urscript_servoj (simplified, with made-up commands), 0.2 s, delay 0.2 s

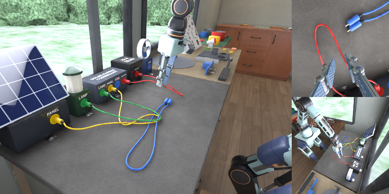R joints 9 36 7 113 -15 21 20, 528 -40 60, 18 -4 -98, 18 98 0, 28. Torso joints 333. Base. Camera 261 608 338, 42 -79 -46, -87 -48 3
servoj([0.1632, 0.6328, 0.1178, 1.9731, -0.2616, 0.3665, 0.3410])
rq_move(203)
set_torso([0.333])
set_base([0.000, 0.000, 0.0000])

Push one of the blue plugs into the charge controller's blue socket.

servoj([-0.2041, 0.5846, -0.1610, 2.0108, -0.1793, 0.4214, 0.9847])
set_base([0.000, 0.000, 0.0001])
